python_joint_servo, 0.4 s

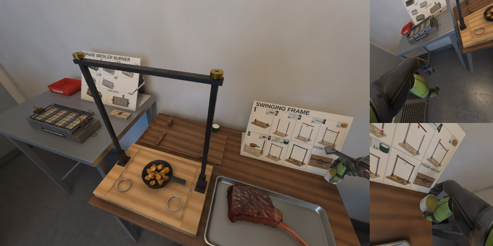R joints 36 80 -58 82 49 -44 63, 450 -611 860, 1 -2 -100, 75 -66 2, 46, tips 15 15 124, 24 75 126, 6 77 126, -10 42 58, -22 41 52. L joints 90 138 -89 113 104 -57 -23, 179 578 1025, -1 -1 -100, -100 -9 2, 42, tips 15 -18 124, 24 -75 125, 7 -76 125, -10 -40 66, -22 -39 60. Torso joints 458. Base. Head 0 41. Camera 104 -1 1436, 76 0 -65, 0 -100 0
right.servo_j([0.633, 1.403, -1.012, 1.426, 0.848, -0.767, 1.093])
right.gripper.move(0.046)
right.move_thumb(0.015, 0.015, 0.124)
right.move_index(0.024, 0.075, 0.126)
right.move_middle(0.006, 0.077, 0.126)
right.move_ring(-0.010, 0.042, 0.058)
right.move_little(-0.022, 0.041, 0.052)
left.servo_j([1.570, 2.405, -1.552, 1.978, 1.822, -1.001, -0.401])
left.gripper.move(0.042)
left.move_thumb(0.015, -0.018, 0.124)
left.move_index(0.024, -0.075, 0.125)
left.move_middle(0.007, -0.076, 0.125)
left.move_ring(-0.010, -0.040, 0.066)
left.move_little(-0.022, -0.039, 0.060)
torso.move(0.458)
base.move(0.000, 0.000, 0.000)
head.move(-0.001, 0.708)

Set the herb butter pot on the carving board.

right.servo_j([0.621, 1.620, -0.993, 1.789, 0.946, -0.740, 0.985])
right.gripper.move(0.032)
right.move_thumb(0.015, 0.022, 0.123)
right.move_index(0.023, 0.073, 0.125)
right.move_middle(0.006, 0.073, 0.124)
right.move_ring(-0.010, 0.042, 0.059)
right.move_little(-0.021, 0.040, 0.053)
left.move_middle(0.006, -0.076, 0.125)
left.move_little(-0.021, -0.039, 0.059)
